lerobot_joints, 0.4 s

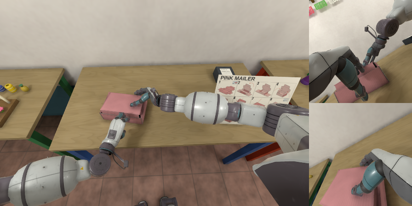R joints 50 44 -77 107 8 -31 136, 626 22 876, 13 86 -48, 93 -28 -25, 92, tips 24 4 154, 30 113 155, 6 119 154. L joints 39 56 -91 124 -66 -59 110, 478 83 886, 72 -26 -65, -60 23 -76, 56, tips 13 13 151, 30 -63 154, 6 -64 153. Torso joints 561. Base. Head -9 54. Camera 112 -12 1531, 58 -9 -81, -16 -99 0
{"right_j1.pos": 50.1, "right_j2.pos": 43.5, "right_j3.pos": -77.2, "right_j4.pos": 106.7, "right_j5.pos": 7.7, "right_j6.pos": -31.5, "right_j7.pos": 135.7, "right_grip.pos": 77, "right_thumb_x.pos": 24.0, "right_thumb_y.pos": 4.0, "right_thumb_z.pos": 154.0, "right_index_x.pos": 30.1, "right_index_y.pos": 113.4, "right_index_z.pos": 155.5, "right_middle_x.pos": 6.3, "right_middle_y.pos": 119.5, "right_middle_z.pos": 154.3, "left_j1.pos": 39.0, "left_j2.pos": 55.6, "left_j3.pos": -90.7, "left_j4.pos": 123.9, "left_j5.pos": -66.0, "left_j6.pos": -59.3, "left_j7.pos": 109.6, "left_grip.pos": 47, "left_thumb_x.pos": 12.6, "left_thumb_y.pos": 13.2, "left_thumb_z.pos": 151.0, "left_index_x.pos": 29.8, "left_index_y.pos": -63.1, "left_index_z.pos": 154.5, "left_middle_x.pos": 5.8, "left_middle_y.pos": -63.7, "left_middle_z.pos": 152.5, "t1.pos": 560.6, "forward.pos": 0.0, "left.pos": 0.0, "turn_left.pos": 0.0, "pan.pos": -9.3, "tilt.pos": 54.2}

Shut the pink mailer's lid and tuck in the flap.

{"right_j1.pos": 42.5, "right_j2.pos": 41.7, "right_j3.pos": -71.9, "right_j4.pos": 106.1, "right_j5.pos": -7.5, "right_j6.pos": -31.5, "right_j7.pos": 137.2, "right_grip.pos": 76, "right_thumb_x.pos": 21.2, "right_thumb_y.pos": 3.8, "right_thumb_z.pos": 153.1, "right_index_x.pos": 30.1, "right_index_y.pos": 114.3, "right_index_z.pos": 155.2, "right_middle_x.pos": 6.2, "right_middle_y.pos": 117.0, "right_middle_z.pos": 154.4, "left_j1.pos": 49.8, "left_j2.pos": 63.2, "left_j3.pos": -94.8, "left_j4.pos": 130.2, "left_j5.pos": -51.0, "left_j6.pos": -38.4, "left_j7.pos": 100.7, "left_grip.pos": 48, "left_thumb_x.pos": 12.6, "left_thumb_y.pos": 13.4, "left_thumb_z.pos": 151.1, "left_index_x.pos": 29.9, "left_index_y.pos": -62.8, "left_index_z.pos": 154.5, "left_middle_x.pos": 5.1, "left_middle_y.pos": -64.1, "left_middle_z.pos": 152.9, "t1.pos": 561.1, "forward.pos": -0.3, "left.pos": 0.1, "turn_left.pos": 0.0, "pan.pos": -9.3, "tilt.pos": 54.2}
